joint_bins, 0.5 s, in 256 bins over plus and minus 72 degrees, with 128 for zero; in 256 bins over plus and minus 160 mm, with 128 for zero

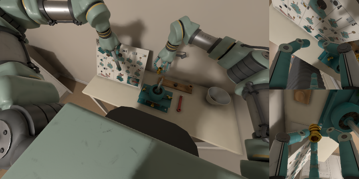R joints 89 9 -86 75 -123 105 47, 550 30 216, 0 12 -99, -97 24 3, 27, tips 0 -20 146, 19 11 146, -19 11 146. L joints 118 60 -109 123 -124 98 14, 471 304 299, 31 6 -95, 90 -35 28, 78, tips 0 19 146, 17 -10 147, -90 -52 134. Torso joints 480. Base. Camera 91 28 641, 49 20 -85, 37 -93 0

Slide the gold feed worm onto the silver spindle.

140 140 134 160 141 139 105 21 128 128 128 128 128 128 128 128 128 128 128 128 128 128 128 128 141 128 128 128 128 128 128 128 128 128 127 128 128 128
